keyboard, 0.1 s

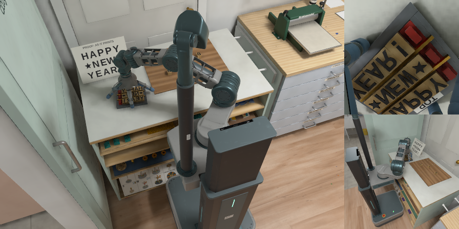R -286 1188 1086, 0 100 0, -17 0 99, 142, tips 0 -79 157, 124 0 138, 0 82 157, -124 0 138. Base. Camera 1206, -4 78 62, 100 5 0

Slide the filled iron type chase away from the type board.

> x17 thumb 0 7 0 index -2 0 2 middle 0 -11 0 ring 2 0 2
